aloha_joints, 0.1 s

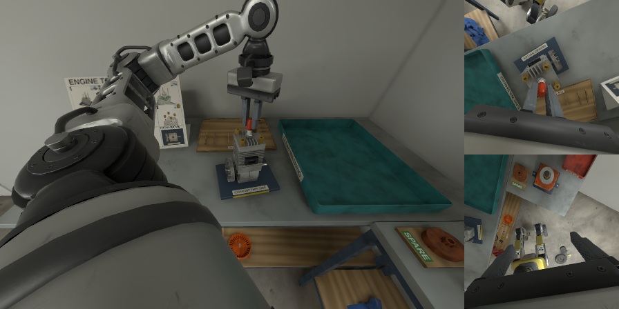R joints 157 40 -120 93 -41 107 -133, 346 -209 421, 0 0 -100, 0 -100 0, 110. L joints 98 75 -73 118 104 -110 -113, 346 325 230, 0 0 -100, -36 93 0, 16. Torso joints 361. Base. Head 53 42. Camera 90 66 441, 45 59 -67, 80 -60 0
[1.708, 1.306, -1.278, 2.052, 1.814, -1.924, -1.976, 0.15, 2.747, 0.691, -2.087, 1.623, -0.710, 1.859, -2.320, 1.00, 0.361, 0.000, 0.000, 0.000, 0.924, 0.734]

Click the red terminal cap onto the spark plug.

[1.686, 1.319, -1.288, 2.059, 1.791, -1.903, -1.988, 0.09, 2.744, 0.685, -2.087, 1.618, -0.709, 1.858, -2.320, 1.00, 0.361, 0.000, 0.000, 0.000, 0.923, 0.734]
